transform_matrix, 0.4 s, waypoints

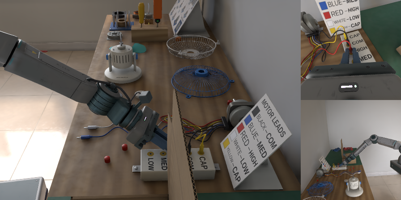R 774 -340 56, 76 -31 -57, -38 -93 0, 10. Camera 628 -920 589, 13 83 -54, 99 -15 -1
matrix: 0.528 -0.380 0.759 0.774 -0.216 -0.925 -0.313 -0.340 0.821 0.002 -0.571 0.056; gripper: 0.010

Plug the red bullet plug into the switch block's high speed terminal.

matrix: 0.527 -0.380 0.760 0.773 -0.214 -0.925 -0.314 -0.339 0.822 0.003 -0.569 0.058; gripper: 0.020
